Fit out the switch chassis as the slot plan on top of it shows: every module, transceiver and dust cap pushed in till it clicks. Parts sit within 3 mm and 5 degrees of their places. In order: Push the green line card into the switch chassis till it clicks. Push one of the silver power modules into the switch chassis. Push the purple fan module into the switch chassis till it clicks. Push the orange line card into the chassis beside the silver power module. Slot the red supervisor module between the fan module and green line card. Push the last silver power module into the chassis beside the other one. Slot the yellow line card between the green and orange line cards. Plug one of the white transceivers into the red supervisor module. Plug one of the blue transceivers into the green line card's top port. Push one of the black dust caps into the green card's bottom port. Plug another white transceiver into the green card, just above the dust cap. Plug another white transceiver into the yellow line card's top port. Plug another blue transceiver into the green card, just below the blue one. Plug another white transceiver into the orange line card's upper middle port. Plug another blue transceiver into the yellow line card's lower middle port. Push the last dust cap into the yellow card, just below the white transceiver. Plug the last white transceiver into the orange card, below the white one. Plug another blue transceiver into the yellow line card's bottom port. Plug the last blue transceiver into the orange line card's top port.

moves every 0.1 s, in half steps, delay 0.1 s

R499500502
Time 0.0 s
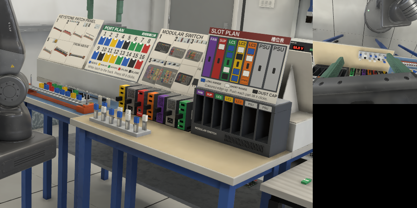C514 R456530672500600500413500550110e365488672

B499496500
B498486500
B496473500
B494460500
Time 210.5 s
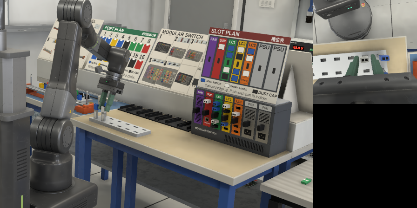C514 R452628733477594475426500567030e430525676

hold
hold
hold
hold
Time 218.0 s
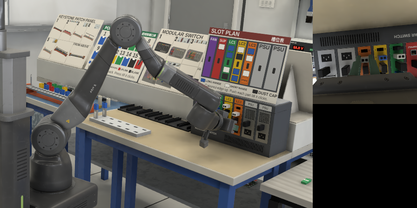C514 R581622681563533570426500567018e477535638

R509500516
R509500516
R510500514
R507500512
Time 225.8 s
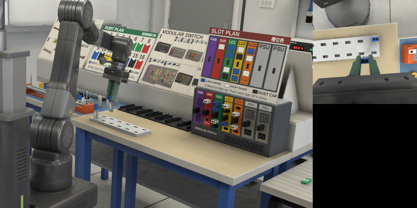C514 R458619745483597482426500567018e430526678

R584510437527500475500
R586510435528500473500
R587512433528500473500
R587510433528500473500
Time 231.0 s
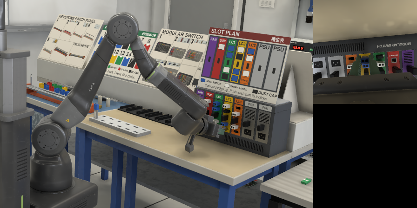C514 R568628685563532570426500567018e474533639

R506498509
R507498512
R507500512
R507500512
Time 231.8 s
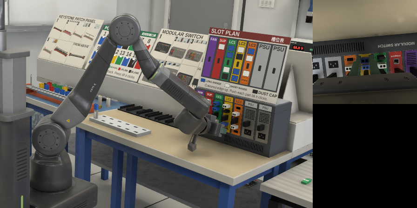C514 R571628687563532570426500567018e476534640

R510500514
R510500514
R510498514
R510498514
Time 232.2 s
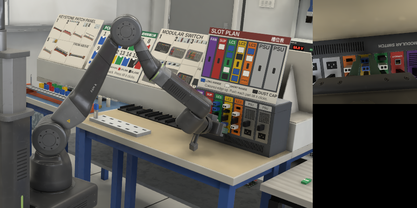C514 R573628689563532570426500567018e477535641

R510500514
hold
hold
R503500507
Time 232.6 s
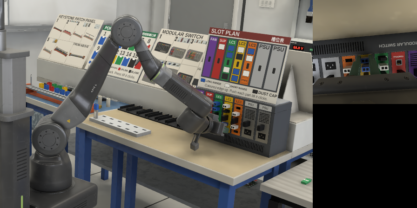C514 R573628690563532570426500567018e477535642

R499500502500500500514
R499500502500500500512
hold
hold
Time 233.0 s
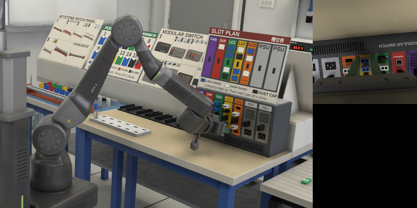C514 R573628690563532570426500567032e477535642

R495498497
R478496480
R460496463
R446498458497500501500
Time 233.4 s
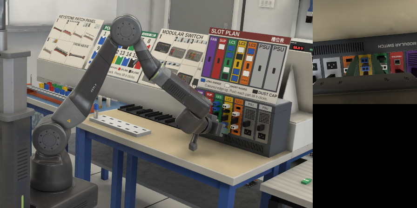C514 R571628688563532570426500567030e476534641

R438498470494500505500
R429496498487500513500
R421496526480500518500
R411496546475500522500
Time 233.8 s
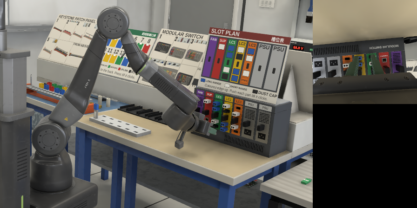C514 R557627684561541568426500567030e466529639

R405496551473500525500
R407494548473500525500
R413494545475500522500
R419494544476500520500
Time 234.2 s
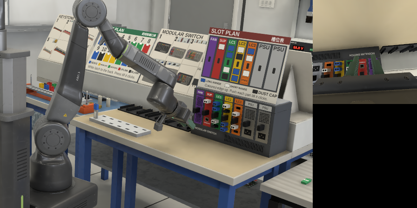C514 R538627694552562558426499567030e446521645

R419494544476500520500
R417492543475500522500
R410492547474500524500
R403492550473502525500
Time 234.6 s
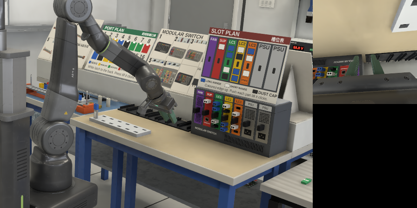C514 R520625703541579546425500567030e432519647

R398492549470502526500
R397490548470500526500
R397490551472500527500
R397488551471500529500
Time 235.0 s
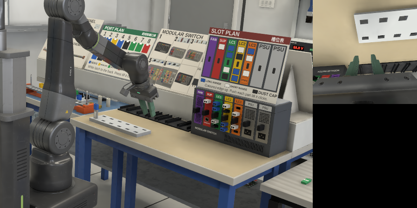C514 R498623714525593527426501567030e426518646

R397488551471500529500
R396488550471500529500
R395488551471500529500
R395488551471500529500
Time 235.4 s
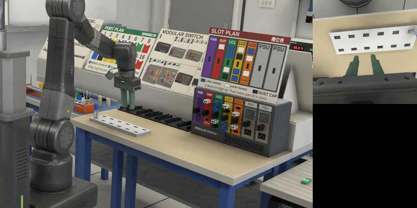C514 R476621725507600506426501567030e426519653

R395488551472500530500
R397486551472500530500
R406488545474502528500
R418492538477502523500
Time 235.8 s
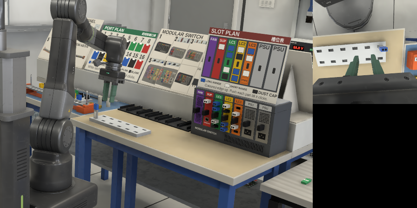C514 R454618736488598485426501567030e426522666

R442504528485500519500
R464512517491500513500
R484510506
R494504501
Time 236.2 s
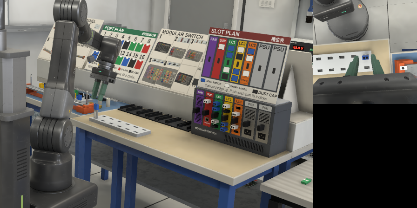C514 R443619741478594475426501567030e426525676

hold
hold
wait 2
R501498498
R502498497
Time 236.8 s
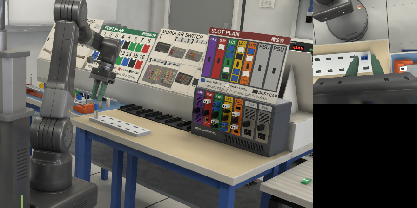C514 R443619741477594475426500567030e426525677

hold
hold
hold
R501518498
R501536498
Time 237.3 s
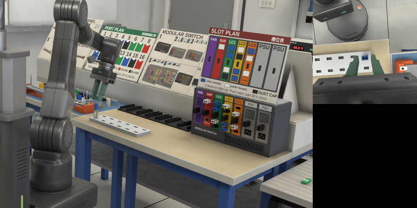C514 R443619741477594475426500567030e426525677

R499542497
R499534497
R499518497500500500500
hold
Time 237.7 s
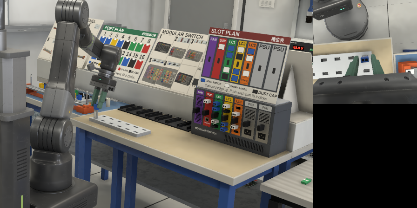C514 R443628741477594475426500567030e427527680

hold
R500498500500500500470
hold
hold
hold
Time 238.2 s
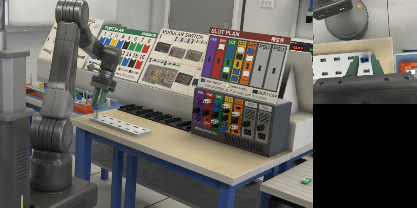C514 R443628741477594475426500567020e427527681

R499500497
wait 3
R499476497
R503452495
R516446487505500496500
